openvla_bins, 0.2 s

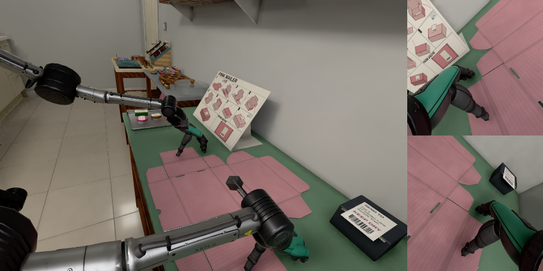R 150 278 434, -15 88 45, 88 -8 46, 96, tips 15 -12 123, 21 106 124, 4 106 125, -13 107 122, -28 104 102. L -49 67 771, -15 88 45, -88 10 -47, 96, tips 15 12 123, 21 -106 124, 4 -106 125, -13 -107 122, -28 -104 102. Base. Camera 457, 9 -87 -49

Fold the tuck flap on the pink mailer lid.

127 129 128 128 128 128 255 128 128 128 128 128 128 128 128 128 128 128 128 128 128 128 128 130 129 128 128 128 255 128 128 128 128 128 128 128 128 128 128 128 128 128 128 128 128 128 128
